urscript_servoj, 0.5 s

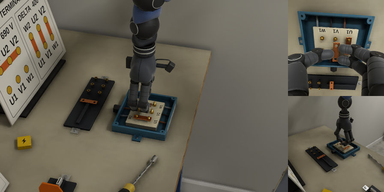R joints 111 37 -116 117 -71 8 52, 676 -175 851, 0 0 -100, -43 90 0, 8, tips 0 -16 158, 15 15 159, -15 15 160. Torso joints 591. Base. Camera -25 680 1718, 50 -62 -60, -77 -64 2
servoj([1.9308, 0.6480, -2.0305, 2.0425, -1.2354, 0.1417, 0.9059])
rq_move(241)
set_thumb([0.000, -0.016, 0.158])
set_index([0.015, 0.015, 0.159])
set_middle([-0.015, 0.015, 0.160])
set_torso([0.591])
set_base([0.000, 0.000, 0.0000])

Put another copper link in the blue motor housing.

servoj([1.9259, 0.6582, -2.0338, 2.0551, -1.2374, 0.1365, 0.9075])
rq_move(255)
set_thumb([0.000, -0.013, 0.156])
set_index([0.015, 0.012, 0.158])
set_middle([-0.015, 0.012, 0.158])
set_base([0.000, 0.000, -0.0004])
